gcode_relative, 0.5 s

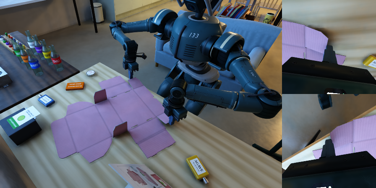R 347 -171 33, 0 -2 -100, 12 99 -2, 0. L 398 237 34, 0 1 -100, 13 99 1, 0. Base. Camera 824 527 671, -46 -57 -68, -79 61 2

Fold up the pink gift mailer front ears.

T1 G91 G1 X-1.0 Y-7.5 Z-6.3
T2 G91 G1 X1.0 Y7.9 Z-6.3 A0.0 B0.0 C0.0 S0.3
